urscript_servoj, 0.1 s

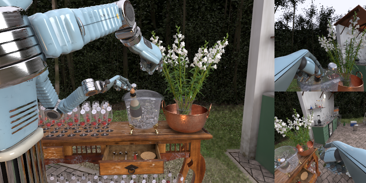R joints 78 54 -50 103 87 -56 70, 520 59 1306, -39 61 -69, 91 36 -20, 0, tips 35 119 86, 32 167 127, 6 62 69, -10 58 62, -22 57 57. L joints -3 33 -3 137 -38 -81 91, 448 408 1177, 74 16 -66, -25 -84 -48, 0, tips 16 -82 125, 19 -92 127, 6 -74 73, -10 -65 58, -22 -63 51. Torso joints 535. Camera 487 -602 1342, 1 98 -18, 100 -1 -2
servoj([1.3576, 0.9375, -0.8643, 1.8040, 1.5208, -0.9805, 1.2281]) # right
rq_move(255) # right
set_thumb([0.035, 0.119, 0.086]) # right
set_index([0.032, 0.167, 0.127]) # right
set_middle([0.006, 0.062, 0.069]) # right
set_ring([-0.010, 0.058, 0.062]) # right
set_little([-0.022, 0.057, 0.057]) # right
servoj([-0.0589, 0.5756, -0.0448, 2.3938, -0.6717, -1.4163, 1.5881]) # left
rq_move(255) # left
set_thumb([0.016, -0.082, 0.125]) # left
set_index([0.019, -0.092, 0.127]) # left
set_middle([0.006, -0.074, 0.073]) # left
set_ring([-0.010, -0.065, 0.058]) # left
set_little([-0.022, -0.063, 0.051]) # left
set_torso([0.535])

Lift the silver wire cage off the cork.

servoj([1.3591, 0.9375, -0.8636, 1.8041, 1.5218, -0.9814, 1.2288]) # right
set_thumb([0.035, 0.118, 0.086]) # right
set_middle([0.006, 0.063, 0.069]) # right
set_little([-0.021, 0.057, 0.056]) # right
servoj([0.0047, 0.5717, -0.1815, 2.3640, -0.7262, -1.4476, 1.4983]) # left
set_thumb([0.020, -0.108, 0.112]) # left
set_index([0.024, -0.061, 0.110]) # left
set_middle([0.007, -0.073, 0.071]) # left
set_ring([-0.011, -0.065, 0.058]) # left
set_little([-0.021, -0.063, 0.051]) # left
